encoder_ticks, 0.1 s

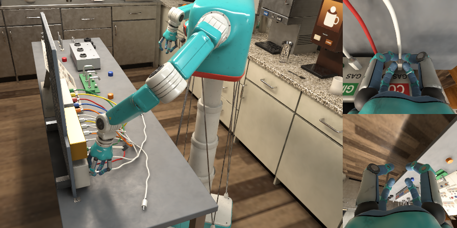R joints 23 72 -43 142 51 -91 48, 306 -331 244, 22 -10 -97, 92 35 17, 38, tips 0 -25 123, 26 0 123, 0 26 123, -26 0 123. L joints 26 77 -69 88 60 -40 24, 361 564 68, 20 15 -97, -97 16 -17, 17, tips 0 14 121, 13 0 121, 0 -16 123, -17 0 123. Torso joints 675. Base. Camera -42 1386 881, 14 -84 -52, -98 -21 6
2315,2871,1558,3658,2633,1018,2592,38,0,-25,123,26,0,123,0,26,123,-26,0,123,2339,2923,1265,3044,2726,1596,2324,17,0,14,121,13,0,121,0,-16,123,-17,0,123,675,0,0,2048

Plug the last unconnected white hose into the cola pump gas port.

2315,2870,1558,3658,2633,1017,2592,37,0,-26,123,26,0,123,0,26,124,-25,0,123,2339,2925,1266,3042,2727,1596,2323,40,0,27,123,27,0,123,0,-28,123,-27,0,123,675,0,0,2048
